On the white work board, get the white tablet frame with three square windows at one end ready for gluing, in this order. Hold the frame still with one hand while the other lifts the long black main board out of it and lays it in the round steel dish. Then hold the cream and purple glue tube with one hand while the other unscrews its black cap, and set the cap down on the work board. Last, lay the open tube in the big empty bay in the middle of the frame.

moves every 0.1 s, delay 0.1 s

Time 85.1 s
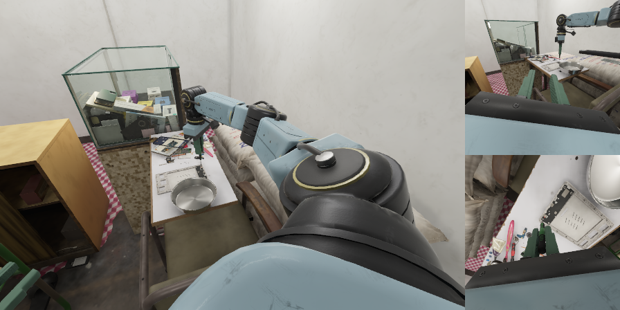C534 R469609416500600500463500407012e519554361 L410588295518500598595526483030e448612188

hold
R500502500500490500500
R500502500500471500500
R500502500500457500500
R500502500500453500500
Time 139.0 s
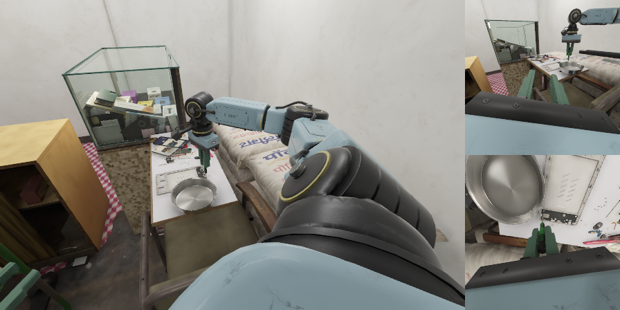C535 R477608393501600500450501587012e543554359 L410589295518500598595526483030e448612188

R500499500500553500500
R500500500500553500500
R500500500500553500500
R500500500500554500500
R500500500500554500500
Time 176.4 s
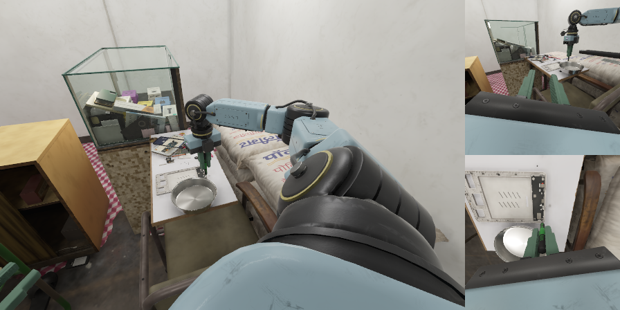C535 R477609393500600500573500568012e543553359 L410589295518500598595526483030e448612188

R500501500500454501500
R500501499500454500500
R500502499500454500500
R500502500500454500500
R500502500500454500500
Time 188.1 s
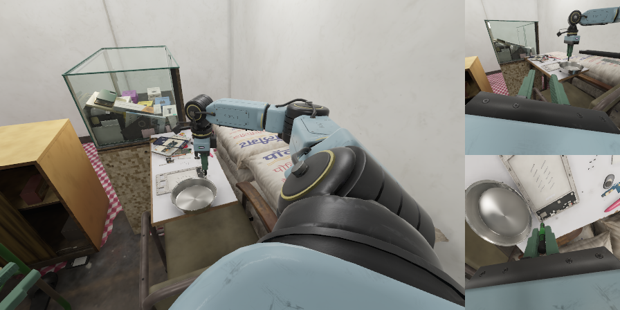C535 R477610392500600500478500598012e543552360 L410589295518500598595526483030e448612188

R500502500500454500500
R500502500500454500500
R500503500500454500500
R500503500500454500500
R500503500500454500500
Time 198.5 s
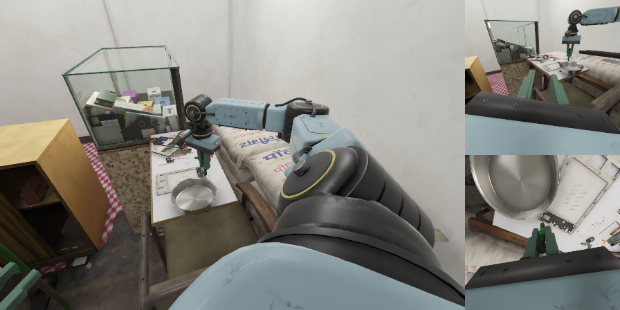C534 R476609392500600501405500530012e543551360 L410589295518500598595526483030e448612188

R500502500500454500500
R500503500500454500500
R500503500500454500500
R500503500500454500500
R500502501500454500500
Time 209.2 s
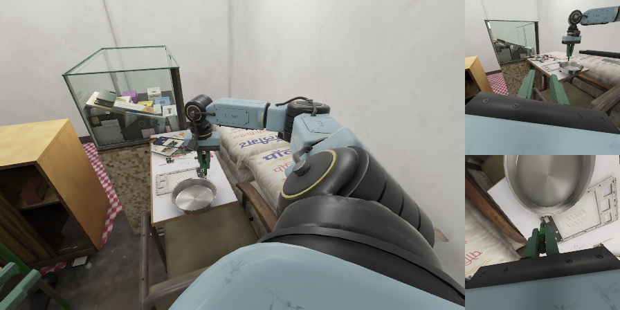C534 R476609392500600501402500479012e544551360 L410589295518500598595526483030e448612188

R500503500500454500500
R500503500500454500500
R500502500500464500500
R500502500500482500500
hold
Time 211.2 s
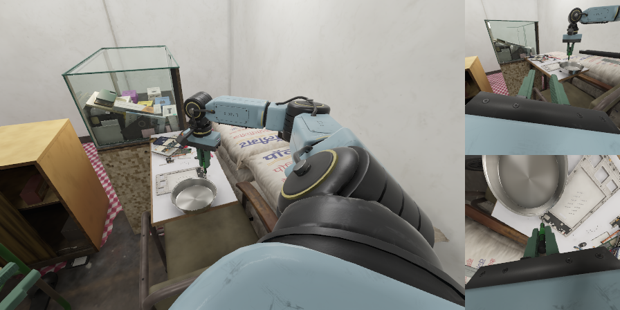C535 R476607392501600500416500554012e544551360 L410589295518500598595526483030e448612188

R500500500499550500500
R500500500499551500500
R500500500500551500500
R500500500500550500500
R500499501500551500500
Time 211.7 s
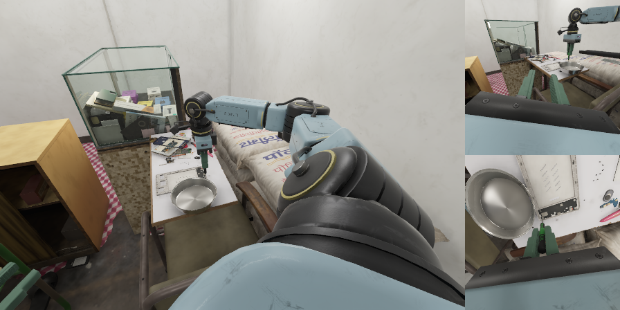C535 R476607392500600500496500600012e544551359 L410589295518500598595526483030e448612188

R500499500500551499500
R500500500500550499500
R500501500500551500500
R500500500500550500500
R500500500500551500500
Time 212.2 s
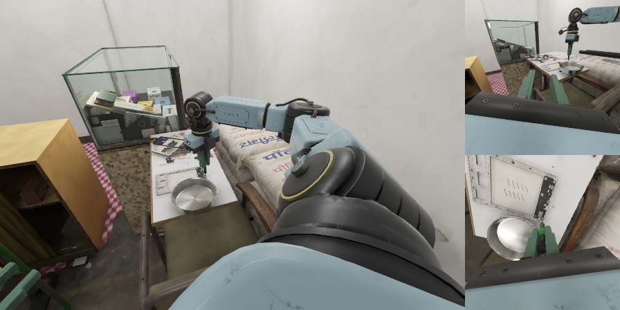C535 R476607392500600500580500561012e544552359 L410589295518500598595526483030e448612188

R500500500499551500500
R500500500499550500500
R500500500500550499500
R500500500500551499500
R500500500500550500500
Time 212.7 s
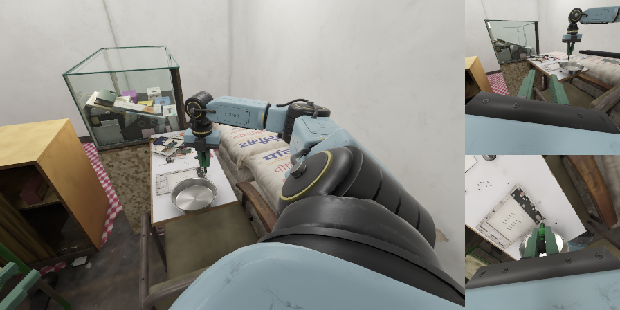C535 R476607392500600500595500470012e544552359 L410589295518500598595526483030e448612188

R500500500500551500500
R500500500500551500500
R500500500499551500500
R500500500499551500500
R500500500500547499500
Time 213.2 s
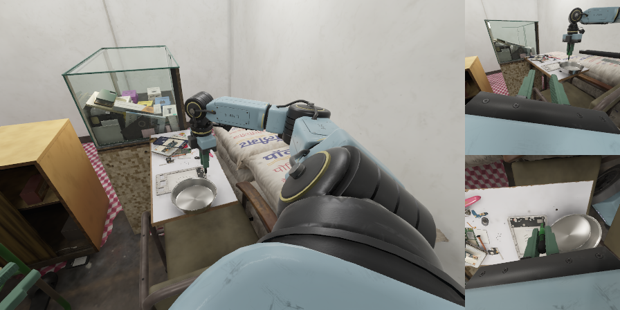C535 R476607392499600500530500405012e544553359 L410589295518500598595526483030e448612188

R500500499500529499500
R500500499500510500500
R500500500
hold
R500500500500500500500
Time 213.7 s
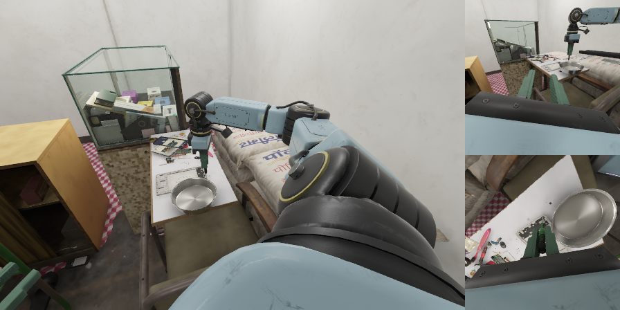C535 R476607392500600501495501400012e544553359 L410589295518500598595526483030e448612188

hold
R502500500
R511500497
R519500495
R519501495
R513503496
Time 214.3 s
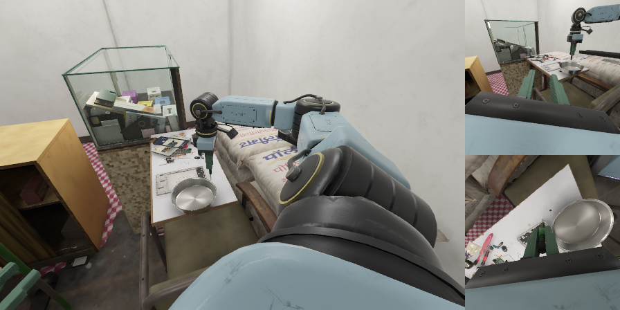C535 R483608390500600501495501400012e550547359 L410589295518500598595526483030e448612188

R506504498
R502505500
hold
hold
hold
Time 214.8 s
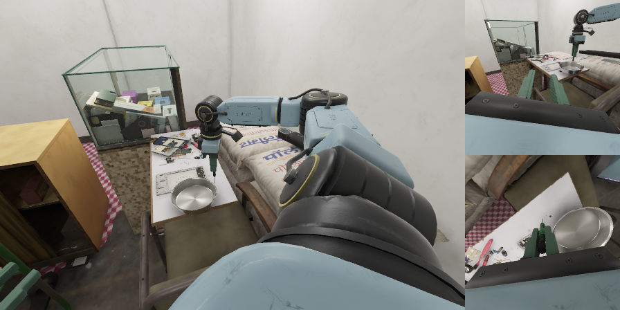C535 R484609390500600501495501400012e552545358 L410589295518500598595526483030e448612188

R500501500
R500502500
R500503500
R500503500
hold
R501500500
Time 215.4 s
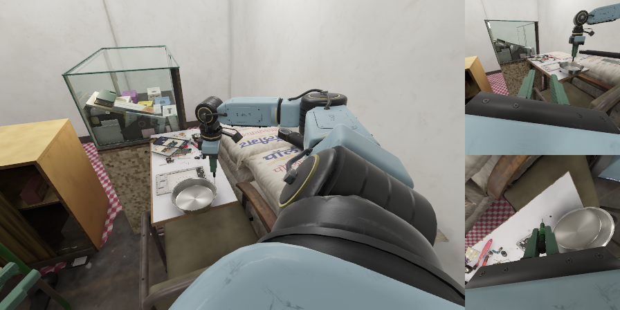C535 R484610390500600501495501400012e552545358 L410589295518500598595526483030e448612188

R501491500
R500482500
R500485500
R500495499
hold
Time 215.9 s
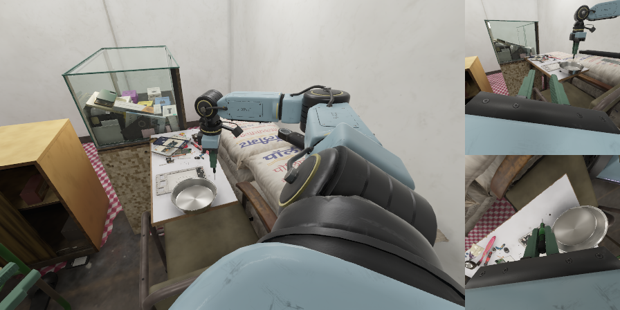C535 R484605389500600501495501400012e552543358 L410589295518500598595526483030e448612188

hold
R493502508
R486505514
R485506514
R488505512
R492505508
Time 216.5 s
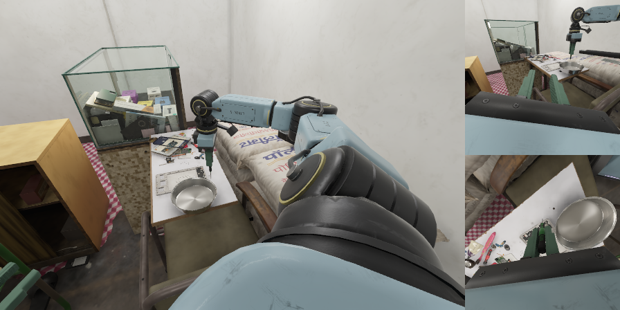C535 R479607395500600500495500400012e544553359 L410589295518500598595526483030e448612188

R496505504
R499505501
R500505500
hold
hold
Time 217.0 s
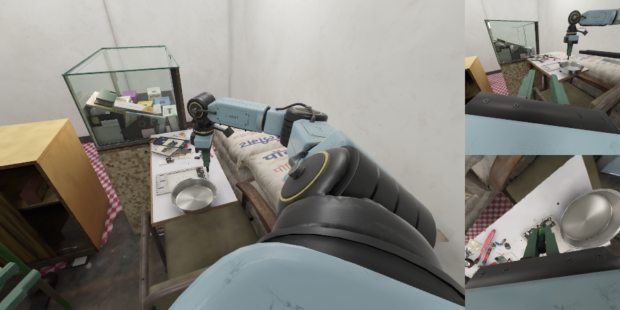C535 R478610396500600501495501400012e543555359 L410589295518500598595526483030e448612188

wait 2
R499500500
hold
R499500500
hold
R499500499
hold
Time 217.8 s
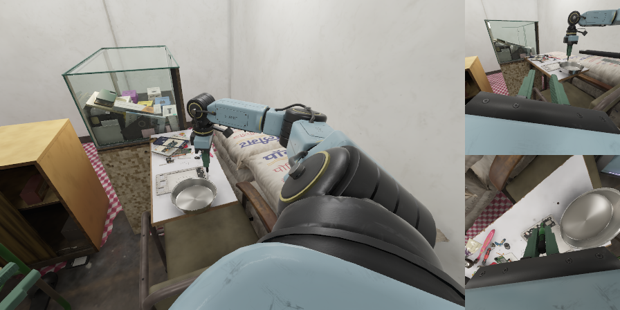C535 R477610396500600501495501400012e542555359 L410589295518500598595526483030e448612188

hold
hold
hold
R500499500
R500497501
R500497503
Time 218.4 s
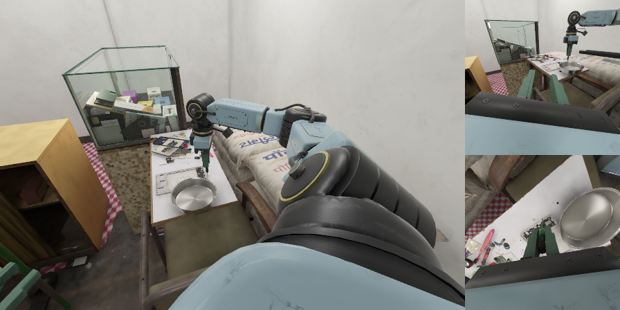C535 R477609396500600500495500400012e542555359 L410589295518500598595526483030e448612188

R500499504
R499501504
R498501504
hold
R500500501
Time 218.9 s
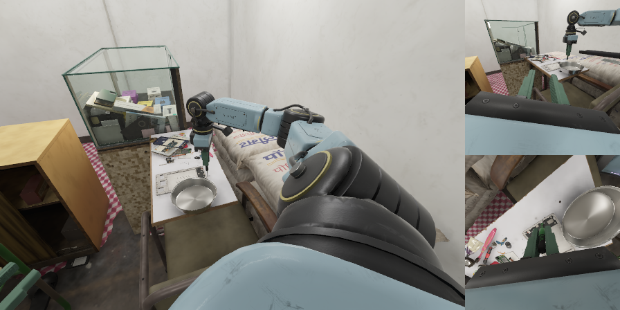C535 R477609398500600500495500400012e541556359 L410589295518500598595526483030e448612188

hold
hold
R500501502
R499502504
R499503504
R499503503
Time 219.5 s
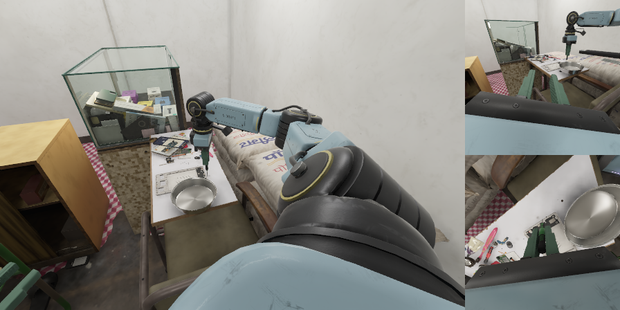C535 R477610399500600500495500400012e540557359 L410589295518500598595526483030e448612188

R499502501
R498501500
R497500499
R497499499
R497500499
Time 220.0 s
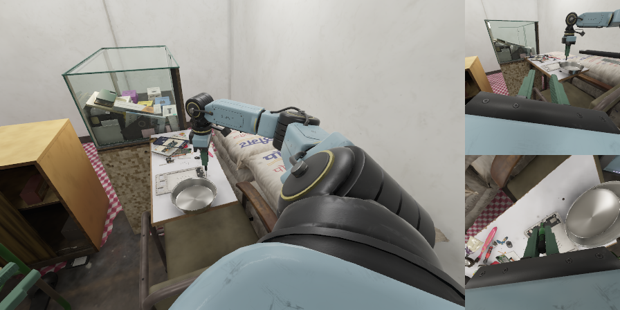C535 R475610399500600501495501400012e538557359 L410589295518500598595526483030e448612188

R498500499
R499500499
hold
R500496500
R500493498
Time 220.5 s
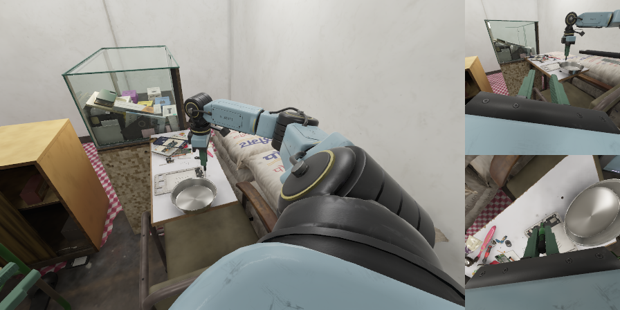C535 R475610399500600500495500400012e538557359 L410589295518500598595526483030e448612188

R495493490500498500500
R491496482500496500500
R489498479500496500500
R490499481499496500500
R494500488
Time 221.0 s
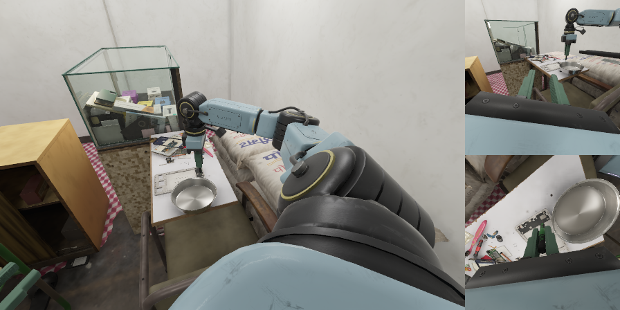C535 R470608390500600500501500400012e538557359 L410589295518500598595526483030e448612188

hold
hold
hold
R500502500
R500505499
hold
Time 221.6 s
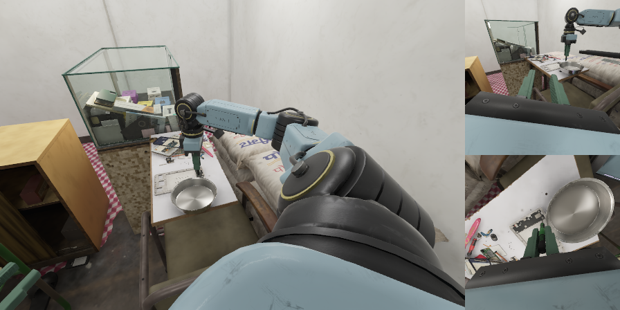C535 R470608390500600500501500400012e538558359 L410589295518500598595526483030e448612188

hold
R499500500
R500501500
R500501500
hold
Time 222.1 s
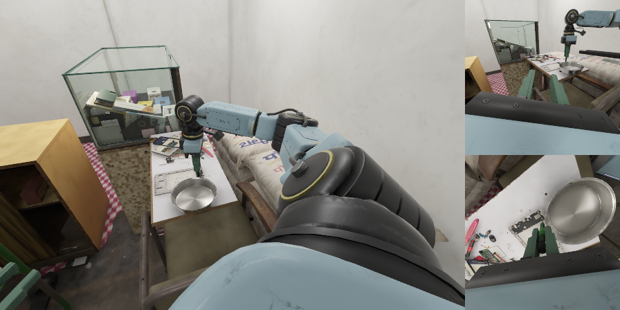C535 R470609389500600500501500400012e538558359 L410589295518500598595526483030e448612188

R500501500
hold
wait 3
R500501500
hold
hold
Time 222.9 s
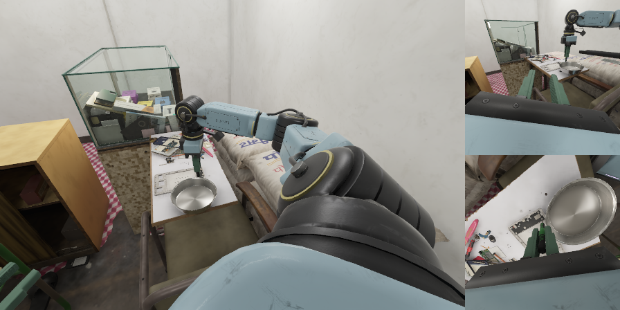C535 R470610389500600500501500400012e538558359 L410589295518500598595526483030e448612188

hold
R500501500
hold
R500502500
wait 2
R500500500
R500498500
hold
R500500501
hold
R500501500
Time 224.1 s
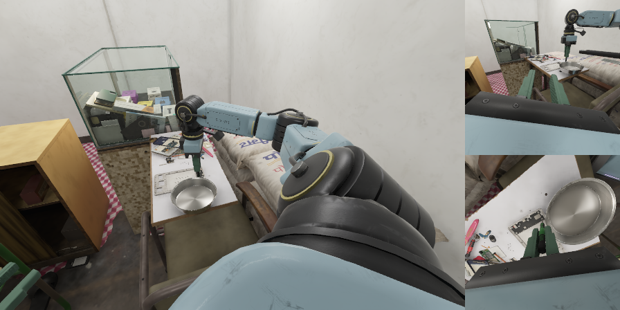C535 R470609390500600500501500400012e538558359 L410589295518500598595526483030e448612188

hold
hold
hold
R500501500
hold
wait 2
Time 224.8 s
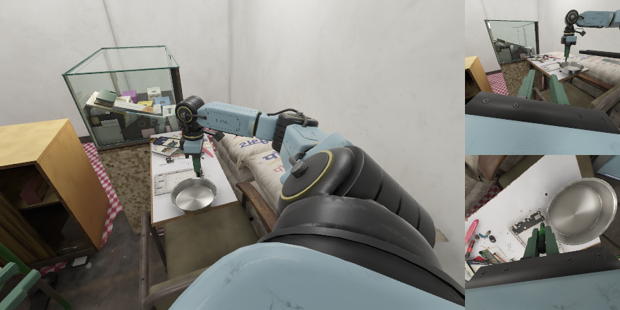C535 R470610390500600500501500400012e538558359 L410589295518500598595526483030e448612188

R500501500
hold
R500502500
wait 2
R500502500500489500500
R500502500500470500500
R500502500500458500500
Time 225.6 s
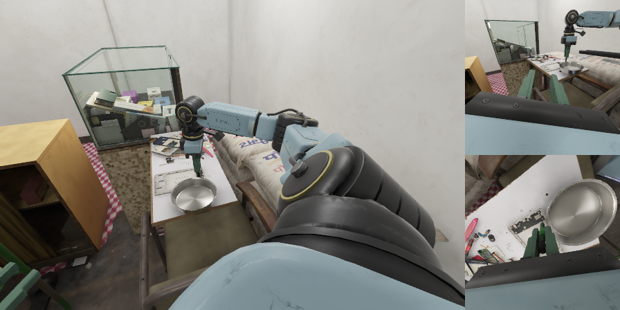C535 R470610390500600500521500402012e538558359 L410589295518500598595526483030e448612188

R500501500500453501500
R500502500500452501500
R500502500501453500500
R499501500501453500500
R500501500500452501500
